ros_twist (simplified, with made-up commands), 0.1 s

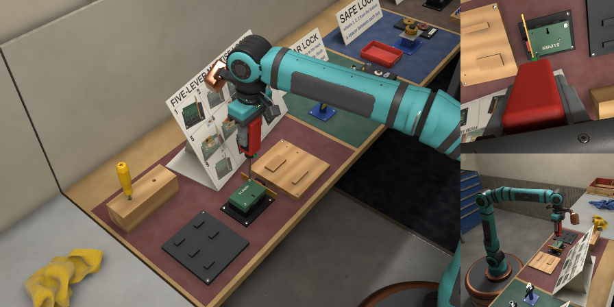R 650 85 223, 0 0 -100, 6 100 0, 42. Base. Camera 143 779 1014, 45 -55 -70, -79 -62 -3

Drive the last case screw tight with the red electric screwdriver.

twist: {linear: {x: 0.007, y: 0.001, z: -0.028}, angular: {x: 0.00, y: 0.00, z: 0.00}}
gripper: {position: 0.030}
cmd_vel: {linear: {x: 0.000, y: 0.000}, angular: {z: 0.00}}
